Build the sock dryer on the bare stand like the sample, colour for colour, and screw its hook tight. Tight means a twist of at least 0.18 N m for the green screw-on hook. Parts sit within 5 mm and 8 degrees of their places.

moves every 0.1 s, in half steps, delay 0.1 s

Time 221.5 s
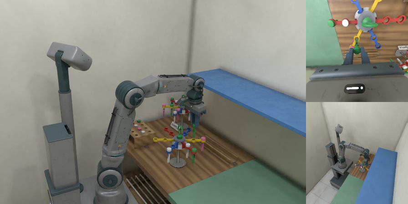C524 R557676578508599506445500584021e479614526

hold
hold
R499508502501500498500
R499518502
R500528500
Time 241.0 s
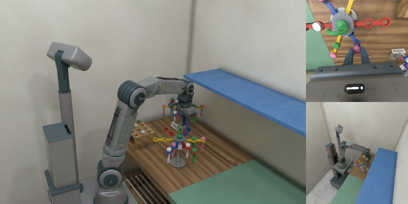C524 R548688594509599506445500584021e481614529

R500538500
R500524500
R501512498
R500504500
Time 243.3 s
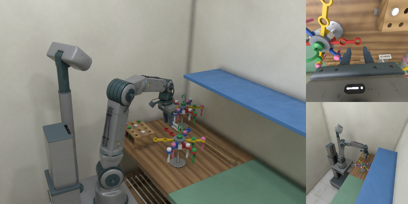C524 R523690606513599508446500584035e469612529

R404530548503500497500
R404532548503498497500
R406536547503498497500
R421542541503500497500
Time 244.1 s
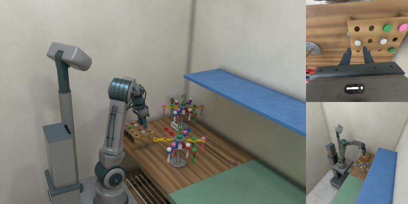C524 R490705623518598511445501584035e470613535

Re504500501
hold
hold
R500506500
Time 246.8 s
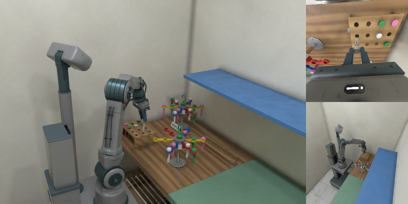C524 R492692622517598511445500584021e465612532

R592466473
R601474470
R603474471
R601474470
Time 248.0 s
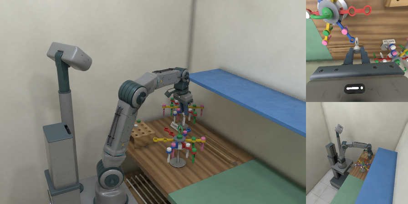C524 R548673606517598511445500584021e482615531

R518516495
R504514499
hold
hold
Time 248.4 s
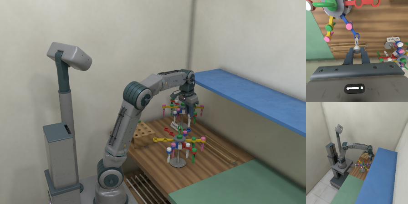C524 R554675605517598511445500584021e486616531

hold
R498510499501500498500
R498518499
R500528500
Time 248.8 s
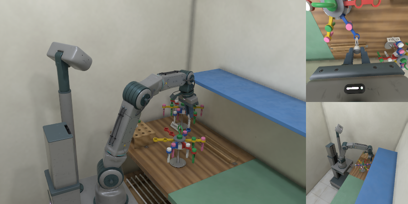C524 R553677605518598512445500584021e486616531

R500534500
R499548502
R499558502
R502562501
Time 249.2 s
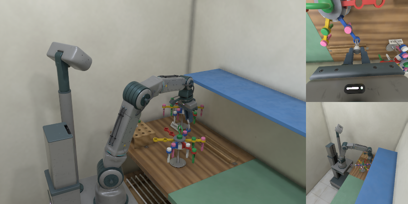C524 R553685605518598512445500584021e486616531

R501556498
R501540498
R500526500
R500512500
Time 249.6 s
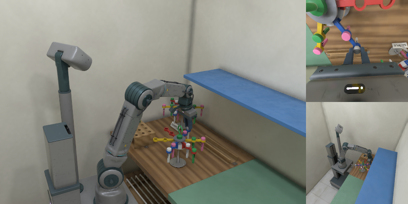C524 R553695605518598512445500584021e488617532

R500504500
hold
hold
R500500500500500500515
hold
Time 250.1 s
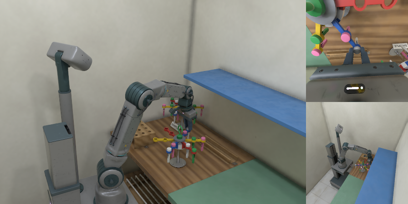C524 R553696605518598512445500584021e488617532

hold
hold
R500492500
R500480500
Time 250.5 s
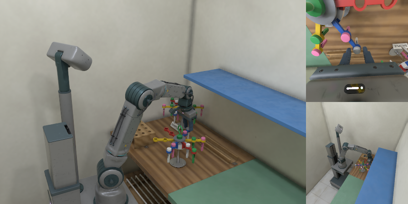C524 R553696605518598512445500584036e488617532

R493468502
R482460505
R458468514
R432490525498500501500
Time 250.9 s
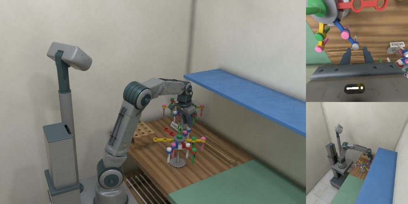C524 R551689606518598512445500584036e486616532

R409508533497500503500
R399516538
R394516539499500504500
R394518541498500506500
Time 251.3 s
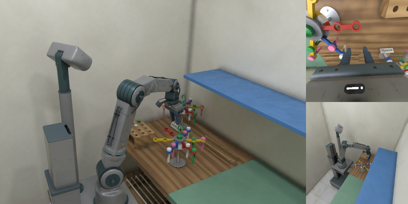C524 R533691612517598510445501584036e479614533

R394518541
R392518538499500504500
R392518538499500504500
R394518539496500505500
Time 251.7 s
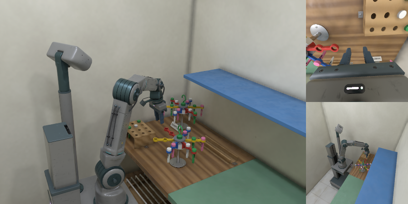C524 R511694620514599509446500584036e474614535

R394518541
R392516540499500504500
R392516538499500504500e508510530
R394516539498500506500
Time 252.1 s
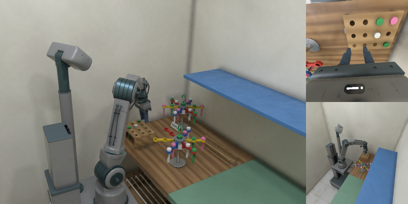C524 R489698628512599507446500584036e473614539

R405522536
R418532530499498504500
R444536521
R473536513499500502500
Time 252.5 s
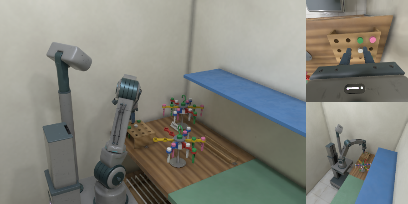C524 R471703635509599506445500584036e475617547

R493526504
hold
hold
hold
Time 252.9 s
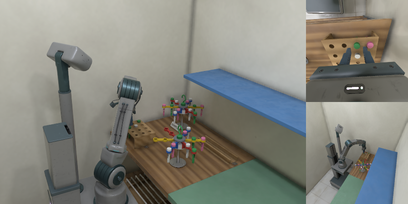C524 R469707636509599506445500584036e476619551

hold
R502508501
R502516501
R502528501
R500532500
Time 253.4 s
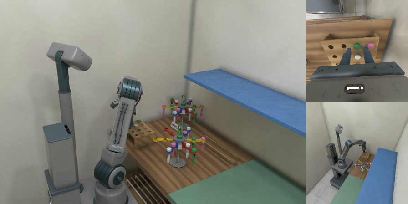C524 R469710636509599506445500584036e476619552

R500530500
R500520500
R500510500
hold
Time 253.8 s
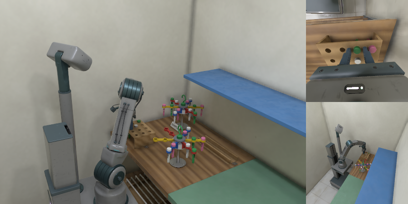C524 R469715636509599506445500584036e478620554

hold
R500500500500500500465
hold
hold
hold
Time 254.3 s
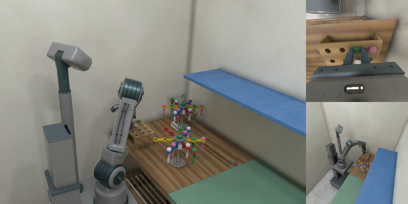C524 R469715636509599506445500584021e478620554

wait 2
R500488500
R501472498
R501446498
R501426498
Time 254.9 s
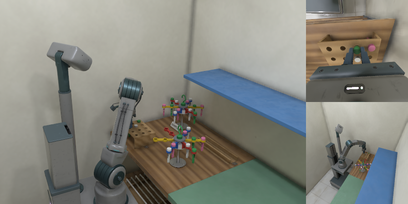C524 R469711636509599506445500584021e477620553

R500410500
R504406495
R514418481
R530436463
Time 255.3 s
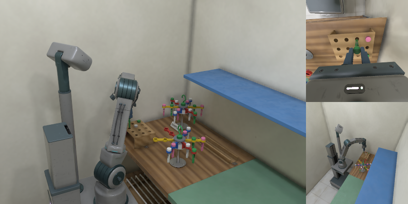C524 R470694636509599506445500584021e473617547

R549458442
R564470427
R570476421
R570478419
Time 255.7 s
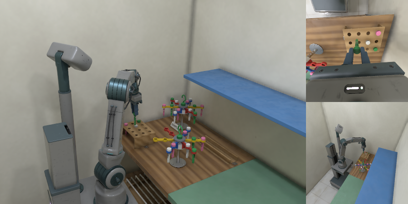C524 R480685624509599506445500584021e466613535

R569478418
R571478417
R570478419
R570478419
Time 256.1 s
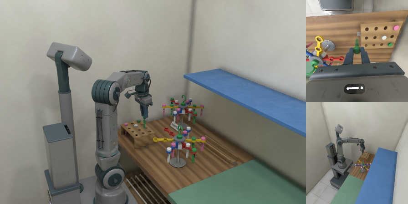C524 R494681607509599506445499584021e455611525

R571476417
R571476417
R570478419498500499500
R567480422
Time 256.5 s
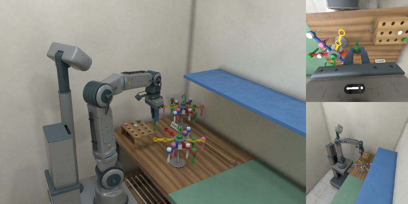C524 R509676591508599506445499584021e448611520

R558484434
R545492447
R526508468
R513518485
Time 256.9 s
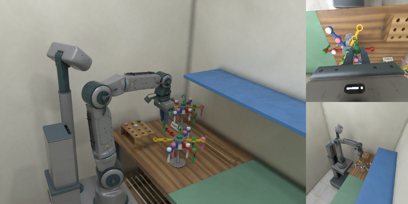C524 R519673578508599506445500584021e446611518

R503516497
hold
R500500500
hold
R500500500
R502508501501500498500
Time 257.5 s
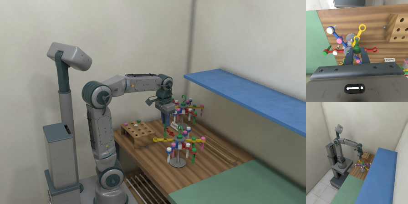C524 R520676577509599506445500584021e446611518

R502518501
R500528500501500498500
R500536500
R500548500
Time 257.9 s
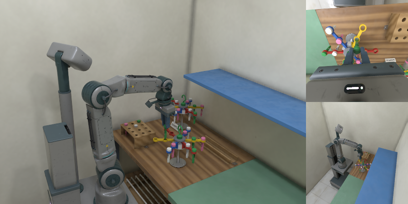C524 R520679577510599506445500584021e446611518

R500558500
R500560500
R500554500
R502540501
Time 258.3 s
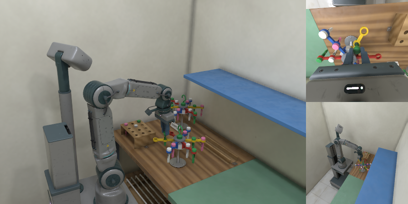C524 R520690577510599506445500584021e448611519

R500526500
hold
R500502500
hold
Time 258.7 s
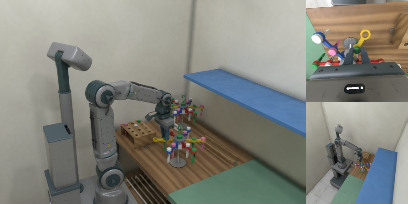C524 R520696577510599506445500584021e450611520

hold
R500500500500500500514
hold
hold
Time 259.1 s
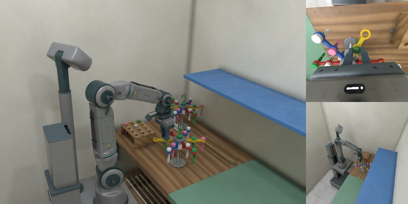C524 R520696577510599506446500584035e450611520

hold
R500498500
R500488500
R498474501
R491462508
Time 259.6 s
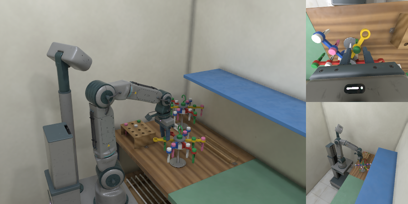C524 R520695577510599506445500584035e450611520

R481462521e485500502
R464480543
R447500565
R435514578
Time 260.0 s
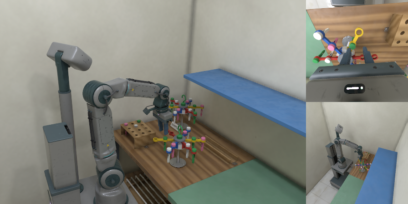C524 R517689582510599506446500584035e447611520

R428518585
R426518586
R427516589
R428516587501500502500
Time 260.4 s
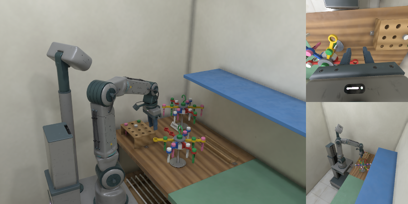C524 R503692598510599505446501584035e452611523

R428518587
R428518587
R428518587
R428518587
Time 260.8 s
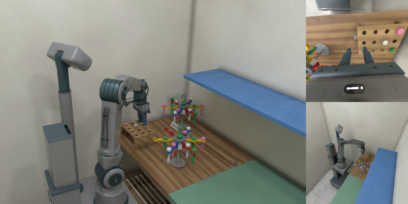C524 R488695616510599505446501584035e463612531

R428518587
R428518587
R429520583501500502500
R439526571
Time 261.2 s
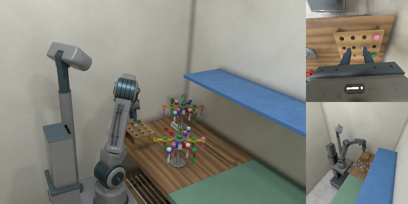C524 R473699634510599505445501584035e474616546

R454534555
R473536534
R489532515
R499518504
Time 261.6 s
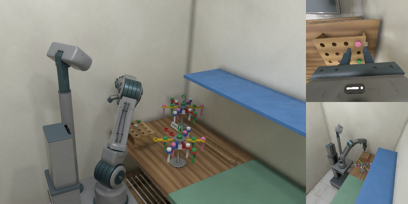C524 R463705645509599505445500584035e477622560

hold
hold
hold
hold
R501506498
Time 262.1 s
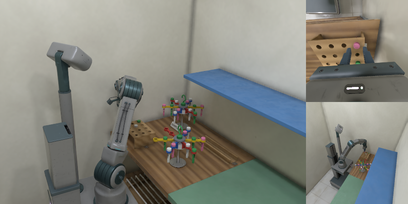C524 R463708646509599506445500584035e477623561

R501514498
R501526498
R500534500
R500530500e511508512
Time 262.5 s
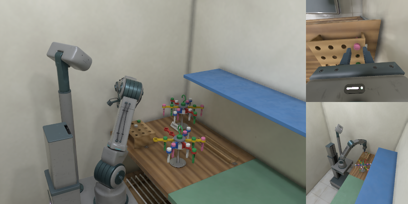C524 R463710646509599506445500584035e477623561

R500520500
hold
hold
R500500500
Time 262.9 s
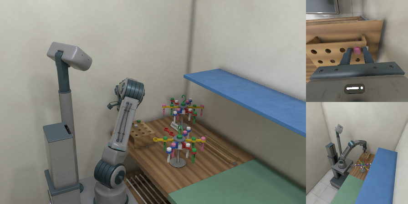C524 R463715646509599506445500584035e479624563

R502500501500500500466
hold
hold
hold
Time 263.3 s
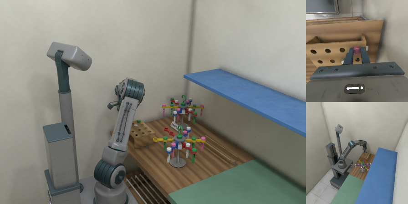C524 R463715646509599506445500584021e479624563

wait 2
R500486500
R498470499
R499444498
R499424498
R501406498
